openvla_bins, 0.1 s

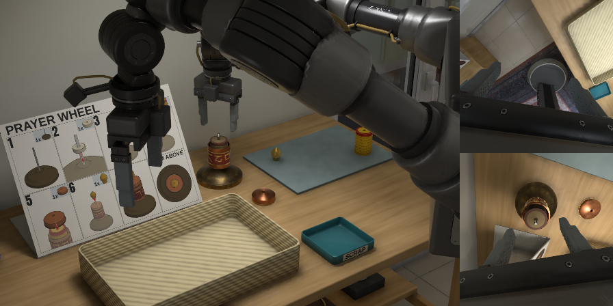R -28 -75 1912, 1 88 47, 89 21 -41, 72. L -128 36 1113, 1 88 47, 24 -45 86, 110. Base. Camera 982, -1 -88 -47

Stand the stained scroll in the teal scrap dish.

128 133 131 128 128 128 141 128 128 128 128 128 128 255 128 128 128
